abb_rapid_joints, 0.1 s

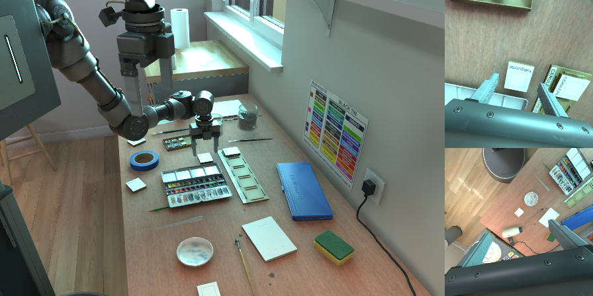R joints 138 -12 -117 89 -51 48 -164, 452 69 527, 0 0 -100, 0 100 0, 110. L joints 13 17 64 73 -52 -97 -70, 338 626 43, -1 0 -100, 83 56 -1, 76. Torso joints 854. Base. Camera 755 -464 786, -26 81 -53, 95 30 0
T_ROB_R: MoveAbsJ [138.3,-11.7,-116.8,88.9,-51.2,47.7,-163.9], vmax, fine, tool0;
T_ROB_R: g_MoveTo 110.0;
T_ROB_L: MoveAbsJ [13.4,16.8,64.2,73.1,-51.7,-96.7,-69.7], vmax, fine, tool0;
T_ROB_L: g_MoveTo 75.7;
Set_torso [853.7];
Set_base [0.0,0.0,0.0];

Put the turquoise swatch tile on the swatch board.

T_ROB_L: MoveAbsJ [11.4,18.2,60.7,69.7,-49.9,-92.0,-68.4], vmax, fine, tool0;
Set_base [0.1,0.0,0.0];
